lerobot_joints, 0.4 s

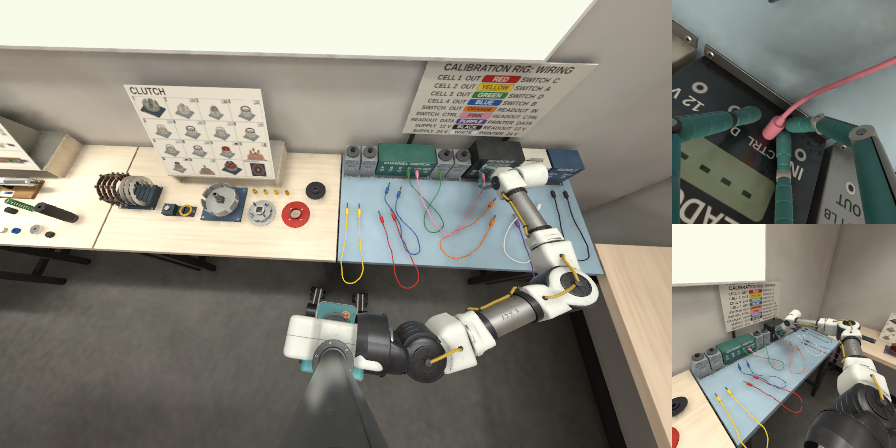R joints 110 66 -116 80 87 -48 -81, 753 -577 49, 54 -3 -84, -11 99 -11, 20, tips 0 -33 198, 7 4 200, -7 4 199. Torso joints 286. Base. Camera 111 -3 924, 36 5 -93, 13 -99 -1
{"j1.pos": 110.2, "j2.pos": 65.7, "j3.pos": -115.7, "j4.pos": 80.0, "j5.pos": 86.8, "j6.pos": -48.1, "j7.pos": -81.2, "grip.pos": 12, "thumb_x.pos": 0.0, "thumb_y.pos": -33.2, "thumb_z.pos": 198.4, "index_x.pos": 7.3, "index_y.pos": 4.4, "index_z.pos": 199.6, "middle_x.pos": -7.1, "middle_y.pos": 3.8, "middle_z.pos": 199.2, "t1.pos": 285.7, "forward.pos": 0.0, "left.pos": 0.0, "turn_left.pos": 0.0}

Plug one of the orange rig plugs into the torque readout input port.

{"j1.pos": 114.5, "j2.pos": 68.4, "j3.pos": -117.5, "j4.pos": 84.6, "j5.pos": 84.0, "j6.pos": -51.2, "j7.pos": -75.1, "grip.pos": 12, "thumb_x.pos": 0.0, "thumb_y.pos": -33.1, "thumb_z.pos": 198.4, "index_x.pos": 7.1, "index_y.pos": 3.9, "index_z.pos": 199.7, "middle_x.pos": -7.3, "middle_y.pos": 4.1, "middle_z.pos": 199.3, "t1.pos": 285.9, "forward.pos": 0.1, "left.pos": 0.1, "turn_left.pos": 0.0}
